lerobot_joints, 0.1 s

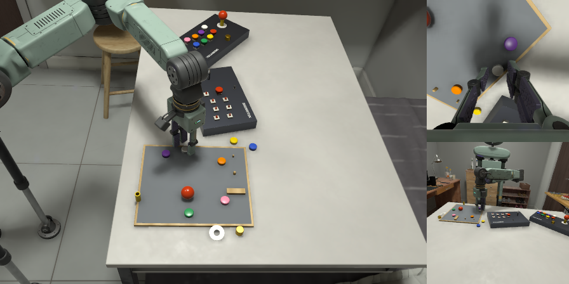R joints -45 102 86 106 77 91 82, 700 -78 36, 0 0 -100, -59 81 0, 34. Torso joints 575. Camera 649 -707 789, 13 64 -76, 99 -11 7
{"j1.pos": -44.8, "j2.pos": 102.1, "j3.pos": 85.9, "j4.pos": 106.2, "j5.pos": 77.4, "j6.pos": 90.8, "j7.pos": 82.1, "grip.pos": 29, "t1.pos": 575.0}

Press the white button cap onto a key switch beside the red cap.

{"j1.pos": -44.6, "j2.pos": 101.6, "j3.pos": 86.5, "j4.pos": 106.3, "j5.pos": 78.0, "j6.pos": 90.3, "j7.pos": 82.1, "grip.pos": 11, "t1.pos": 575.1}
